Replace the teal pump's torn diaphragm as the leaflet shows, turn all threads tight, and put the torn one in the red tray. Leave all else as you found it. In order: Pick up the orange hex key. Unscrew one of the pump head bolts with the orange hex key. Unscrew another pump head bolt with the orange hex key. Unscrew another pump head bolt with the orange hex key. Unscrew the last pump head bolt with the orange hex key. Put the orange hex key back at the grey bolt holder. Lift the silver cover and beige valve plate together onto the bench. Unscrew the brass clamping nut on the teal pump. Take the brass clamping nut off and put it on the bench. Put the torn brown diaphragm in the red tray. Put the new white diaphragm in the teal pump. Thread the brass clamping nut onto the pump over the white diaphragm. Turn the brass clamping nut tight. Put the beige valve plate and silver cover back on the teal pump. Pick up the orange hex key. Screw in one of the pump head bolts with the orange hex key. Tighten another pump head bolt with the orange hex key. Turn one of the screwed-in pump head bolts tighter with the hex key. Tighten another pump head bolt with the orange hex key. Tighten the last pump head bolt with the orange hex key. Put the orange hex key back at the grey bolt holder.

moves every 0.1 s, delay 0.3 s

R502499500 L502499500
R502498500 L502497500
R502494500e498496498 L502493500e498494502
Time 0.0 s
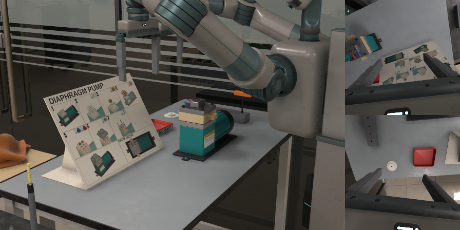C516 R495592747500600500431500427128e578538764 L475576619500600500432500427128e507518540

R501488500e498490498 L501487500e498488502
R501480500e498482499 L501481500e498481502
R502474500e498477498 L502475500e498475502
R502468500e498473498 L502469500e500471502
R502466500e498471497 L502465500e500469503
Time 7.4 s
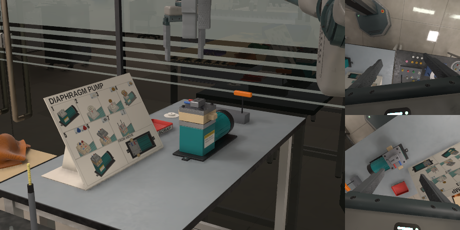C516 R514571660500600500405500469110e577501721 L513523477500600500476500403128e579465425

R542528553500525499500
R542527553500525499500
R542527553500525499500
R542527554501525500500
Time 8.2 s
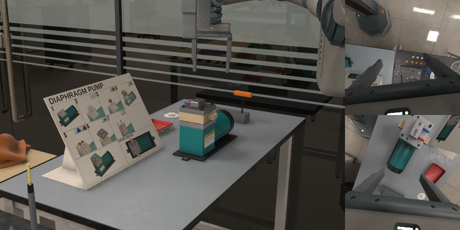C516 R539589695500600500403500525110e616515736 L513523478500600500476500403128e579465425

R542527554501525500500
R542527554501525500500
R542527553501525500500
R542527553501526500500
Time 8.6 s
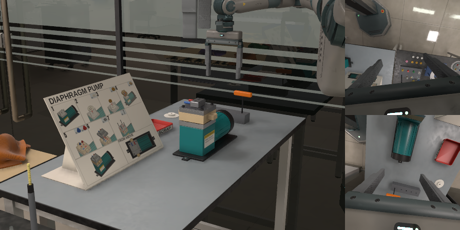C516 R552598712500600500414500551110e635521737 L513523478500600500476500403128e579465425

R541527553501526500500
R542527553501526500500e535508491
R540525551500527500500e531508491
R529518537500538500500e521507494
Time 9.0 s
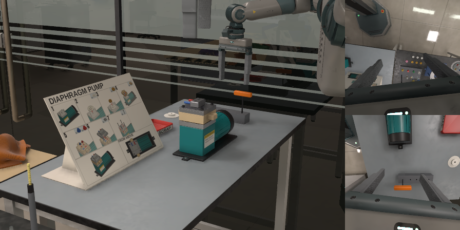C516 R565607729500600500432500573110e650524735 L513523478500600500476500403128e579465425

R517510520500551500500
R506503507501562500500
R502500501501567500500
R501499499501569500500
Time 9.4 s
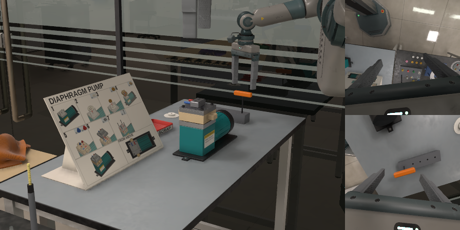C516 R576614744500600499461501592110e658526733 L513522478500600500476500403128e579465425

R501498499501569500500
R501499499500569500500e500502499
R501499499500569500500
R500499499500569501500
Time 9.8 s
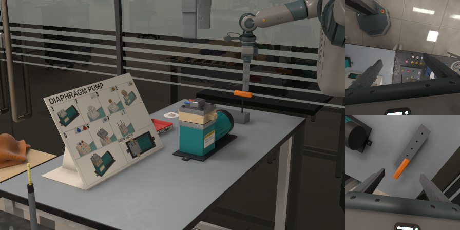C516 R577615745500600500532500595110e658526733 L513523478500600500476500403128e579464425

R500499499500569500500
R501499499500569500500
R501499499500569500500
R501499500500569500500
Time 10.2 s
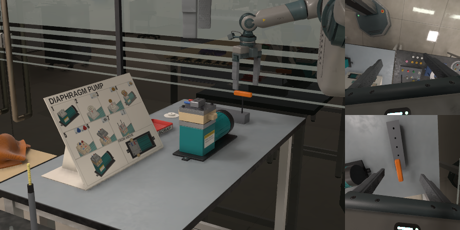C516 R577615745500600500589500546110e658526732 L513523478500600500476500403128e579465425

R501499499500566500500e500501499
R500498500500548500500
R500498499501528500500
R501499499
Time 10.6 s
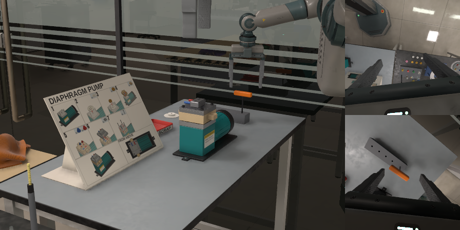C516 R577615745500600500596500472110e658526733 L513523478500600500476500403128e579465425

hold
R501499499500500500500
R501499500
hold
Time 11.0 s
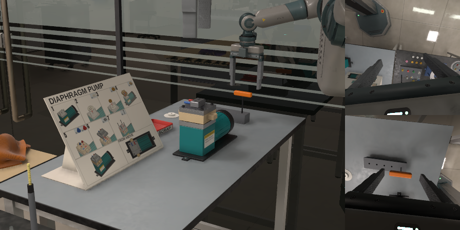C516 R577615745500600501582500442110e658526733 L513523478500600500476500403128e579465425

hold
R496513497500499500500
R492526495500498501500
R492538495
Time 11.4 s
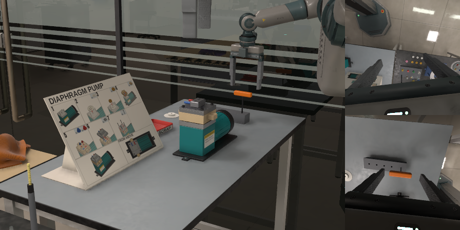C516 R577615745500600500582500443110e658526733 L513523478500600500476500403128e579465425

R495539497500498501500
R499529498500499500500
hold
R501505499
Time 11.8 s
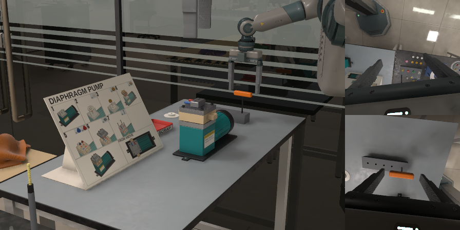C516 R574623744500600500583500444110e653526734 L513523478500600500476500403128e579465425

hold
hold
hold
hold
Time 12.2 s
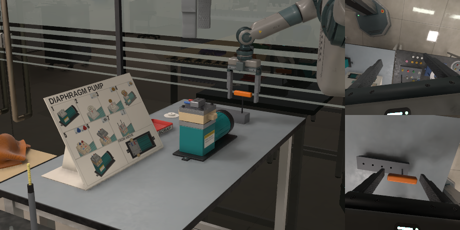C516 R574629744500600500583500445110e651526734 L513523478500600500476500403128e579465425

hold
R501498499
hold
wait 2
R500499499500500500460
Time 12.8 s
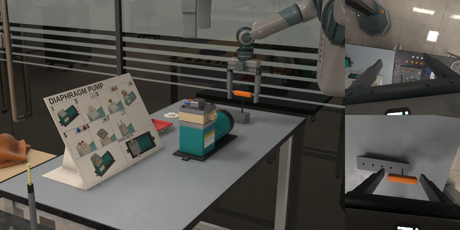C516 R574629744500600500583500445110e651526734 L513523478500600500476500403128e579465425

R500499499500500500460
R500499499500500500460
R501499499500500500490
R501497499500500500490
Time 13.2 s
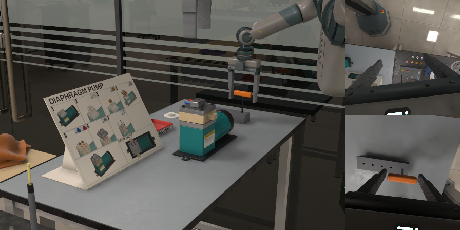C516 R574629744500600500583500445079e651526734 L513523478500600500476500403128e579465425

R501489499500500500490
R501480500
R501472500
R500468497500499500500
R495464484500496500500
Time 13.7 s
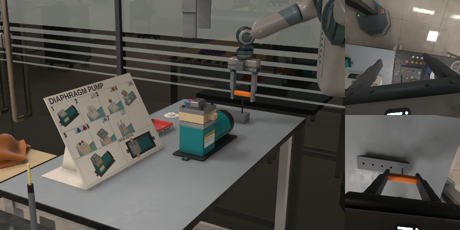C516 R574627744500600500583500445079e652526734 L513523478500600500476500403128e579465425

R488461468500492500500
R482462452500489500500
R478466442500488500500
R477470436500488500500
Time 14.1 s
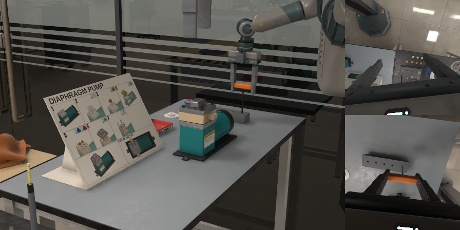C516 R573617742500600500584500446079e654525734 L513523478500600500476500403128e579465425

R476472434499487500500
R476473434499487500500
R476473434499487500500e456487506 Le500500500
R476473434499487500500
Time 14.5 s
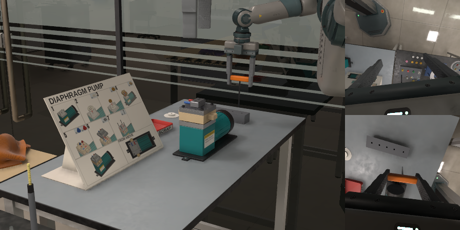C516 R566607724500600501591501458079e648524735 L513523478500600500476500403128e579464425

R476472434499487500500
R476471433500487500500
R476472433499487499500
R476473434499487500500
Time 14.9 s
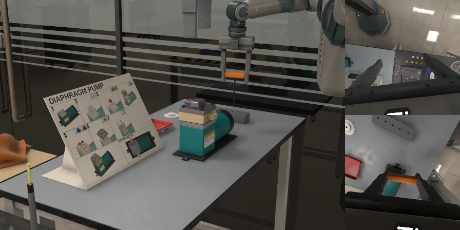C516 R558599703499600500596501471079e634520737 L513523478500600500476500403128e579464425

R476473434499487500500e431474490
R476473434499488500500e429471485
R478474437500488500500
R484481454
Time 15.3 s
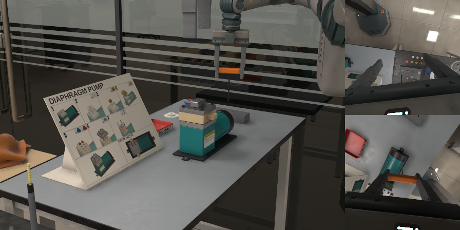C516 R550590682500600501599500485079e613513735 L513523478500600500476500403128e579464425

R492489474499495500500
hold
hold
hold
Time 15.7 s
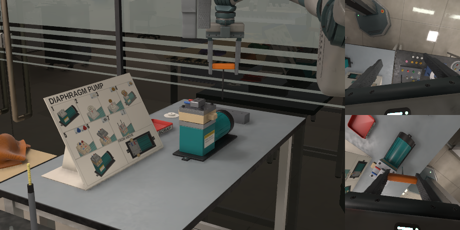C516 R544583664500600501600500497079e595505730 L512523477500600500476500403128e579465425

hold
hold
hold
R501499499e498510501
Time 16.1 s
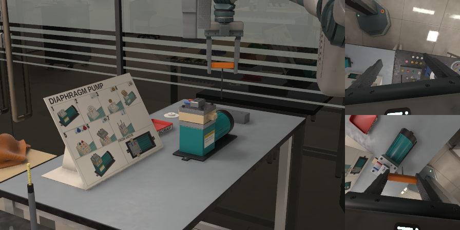C516 R544582663500600500600500498079e595505730 L513523478500600500476500403128e579465425

Re498517502
Re497526502 L502499500
Re497529502
Re497532502
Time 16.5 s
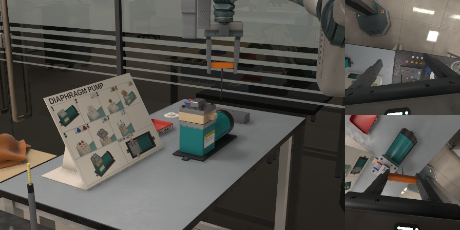C516 R543582663500600500600500498079e595507730 L513523478500600500476500403128e579465425

Re497530501
Re497531501
Re496530499 Le499500501
Re496530498
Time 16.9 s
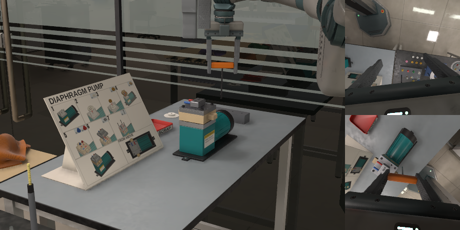C516 R543582663500600500600500498079e594516731 L513523478500600500476500403128e579465425

Re496530498
Re494531496
Re495533496
Re493533494
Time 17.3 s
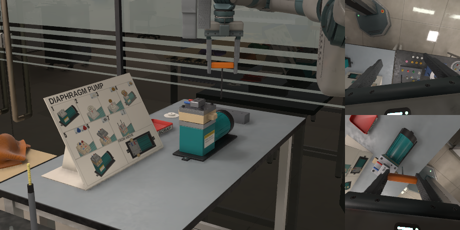C516 R543582663500600500600500498079e593526731 L513523478500600500476500403128e579464424

R501499501e493532493
Re493534492
Re492536490
Re491535489
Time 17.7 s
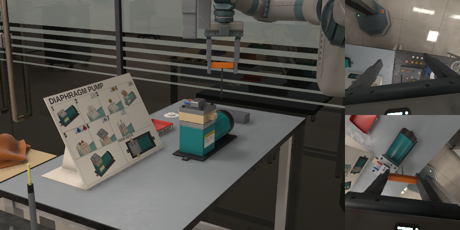C516 R543582663500600500600500498079e592536729 L513523478500600500476500403128e579465425

Re491533488
hold
hold
hold
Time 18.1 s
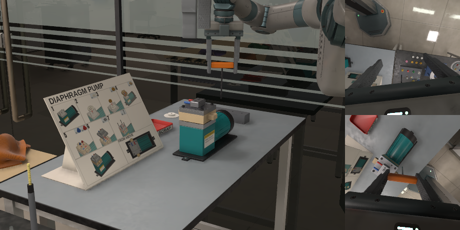C516 R543582663500600500600500498079e590547726 L513523478500600500476500403128e579465425

hold
R490496487e480497492
R478494474e463487487
R467495463500499500500e450479481
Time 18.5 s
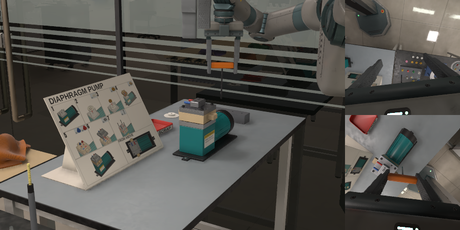C516 R543582663500600500600500498079e589550725 L513523478500600500476500403128e579465425

R463499459e449474479
R463505458e453475478
R466510461e460477480
R477509472e472485484
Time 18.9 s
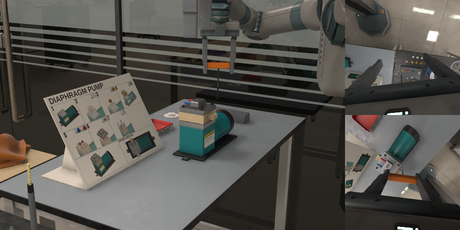C516 R536581655501600500600499498079e576545720 L513523478500600500476500403128e579465425

R488506485e486491492
hold
hold
hold
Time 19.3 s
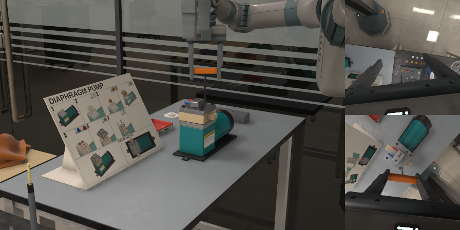C516 R526584644501600501600499499079e565539715 L512523477500600500476500403128e579465425

hold
hold
hold
R502499501
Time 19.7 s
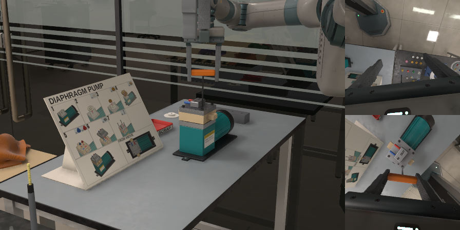C516 R526584643500600500600500498079e566538715 L513523477500600500476500403128e579465425

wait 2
R502500501
R502502501e502494503
R501504501e502492503
R501506501e502491503
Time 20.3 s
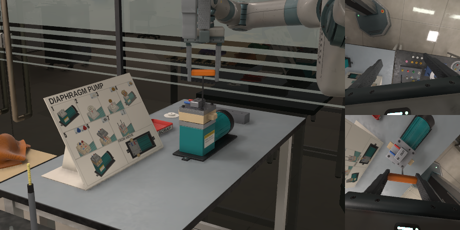C516 R526584643500600500600500498079e566538715 L513523477500600500476500403128e579465425

R501505501
hold
hold
hold
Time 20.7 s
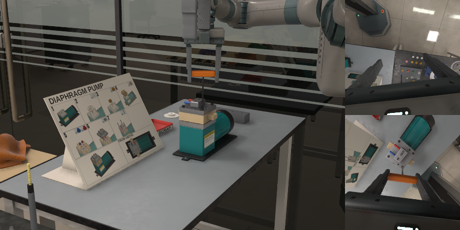C516 R526586643500600500600500498079e566536716 L513523477500600500476500403128e579465425

R502501501500477500500
R502501501500454500500
R502501501500434500500
R502501501501427500500
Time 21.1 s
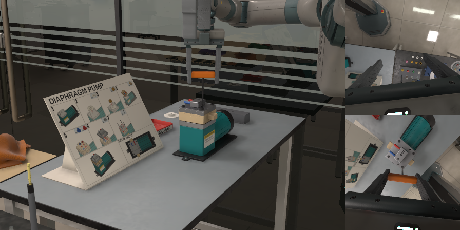C516 R526586643500600500600500499079e567536716 L513523477500600500476500403128e579465425

R502501501501424500500e499497500
R502501501501424500500
R501501501500424500500
R501501501500424500500
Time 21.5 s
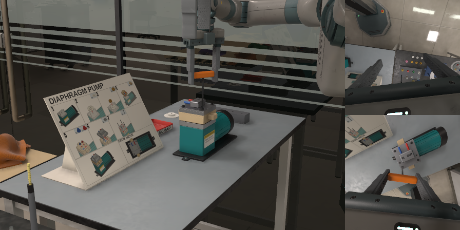C516 R526586643500600500579500561079e566536716 L513523477500600500476500403128e579465425

R501501501500424500500
R502500501500428500500
R502500500500447500500
R502500500500469500500
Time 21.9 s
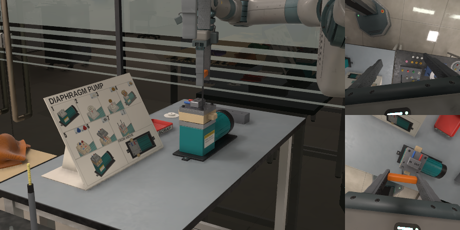C516 R526586643500600500508500600079e567535716 L513523477500600500476500403128e579465425

hold
hold
hold
hold
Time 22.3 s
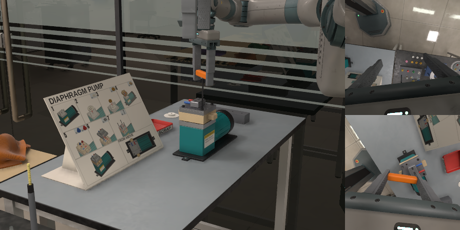C516 R526586643500600500454500589079e567535716 L513523477500600500476500403128e579465425

R502500501500478500500
R501500501500456500500e500497500
R501500500500438500500
R501500500501431499500
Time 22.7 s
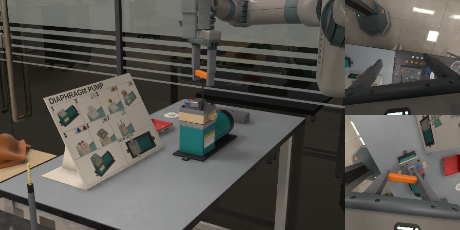C516 R526586643499600500452500588079e567535716 L513523477500600500476500403128e579465425

R501500500501429500500
R502500500500428500500
R502500501500428500500
R502500501500428500500
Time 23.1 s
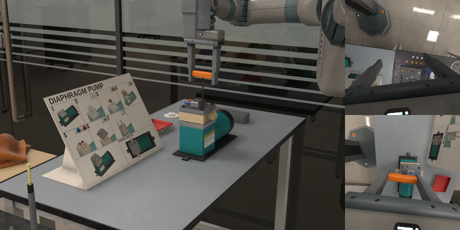C516 R526586643499600500409499542079e566534716 L513523477500600500476500403128e579465425

R502500501500428499500e500498501
R502500501500428499500
R502500500501428499500
R502500500501428500500
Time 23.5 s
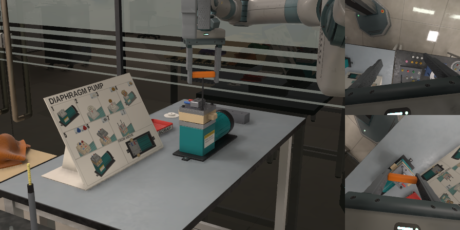C516 R526586643499600500407499464079e567535716 L513523477500600500476500403128e579465425

R502500500501428500500
R502500501500428499500e499498499
R502500501500428499500
R502500501500428499500
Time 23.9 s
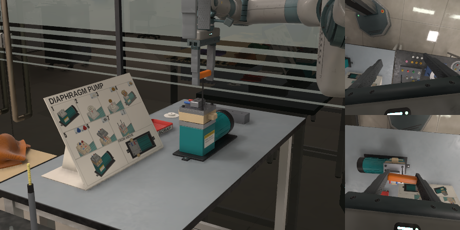C516 R526586643499600500460500408079e566534716 L513523477500600500476500403128e579465425

R502500501500428500500
R502500501501431500500
R502497501501450500500
R502494501501475500500
